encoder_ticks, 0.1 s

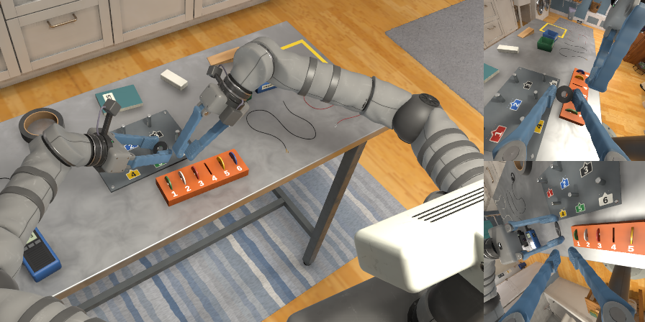R joints 78 19 -74 76 -101 81 -155, 597 72 137, -5 63 -77, 2 -77 -63, 18. L joints 82 45 -95 79 -52 53 -81, 644 117 107, 17 -82 -54, -96 -25 9, 35. Camera -58 352 1005, 52 -34 -78, -44 -89 10
2935,2268,1202,2909,902,2971,286,18,2980,2563,962,2948,1454,2649,1125,35

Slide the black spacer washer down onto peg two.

3003,2203,1119,2868,837,3024,323,18,3058,2519,872,2914,1387,2596,1314,25
